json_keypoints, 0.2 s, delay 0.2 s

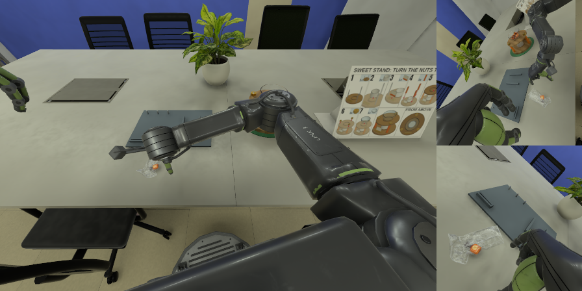R 435 72 65, -1 5 -100, 100 0 -1, 61, tips 15 -6 124, 15 98 125, 6 43 74, -10 40 66, -21 39 60. L 424 313 339, 0 0 -100, -48 88 0, 29, tips 15 -25 125, 24 -68 125, 7 -69 125, -10 -40 66, -21 -39 59. Base. Head -16 50. Camera 95 -18 507, 61 -17 -77, -27 -96 0
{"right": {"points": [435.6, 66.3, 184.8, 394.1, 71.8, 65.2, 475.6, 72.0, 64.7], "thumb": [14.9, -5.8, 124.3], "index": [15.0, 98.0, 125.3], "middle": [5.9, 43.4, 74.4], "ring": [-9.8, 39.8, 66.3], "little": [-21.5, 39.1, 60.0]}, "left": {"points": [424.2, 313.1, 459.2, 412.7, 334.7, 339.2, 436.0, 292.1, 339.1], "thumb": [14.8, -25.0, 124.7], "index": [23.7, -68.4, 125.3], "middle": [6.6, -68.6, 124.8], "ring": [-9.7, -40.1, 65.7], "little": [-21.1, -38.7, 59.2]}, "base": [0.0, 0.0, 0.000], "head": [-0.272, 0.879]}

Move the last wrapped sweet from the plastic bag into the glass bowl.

{"right": {"points": [447.0, 83.4, 150.9, 421.8, 123.0, 37.5, 472.9, 121.3, 37.1], "thumb": [15.9, 15.0, 108.1], "index": [16.1, 75.6, 107.4], "middle": [6.2, 43.1, 74.9], "ring": [-9.8, 39.7, 66.4], "little": [-21.1, 38.4, 59.4]}, "left": {"points": [424.6, 313.2, 459.0, 412.8, 335.1, 339.0, 436.4, 292.1, 338.9], "thumb": [14.7, -25.1, 124.7], "ring": [-9.7, -40.1, 65.0], "little": [-20.5, -39.0, 58.4]}}
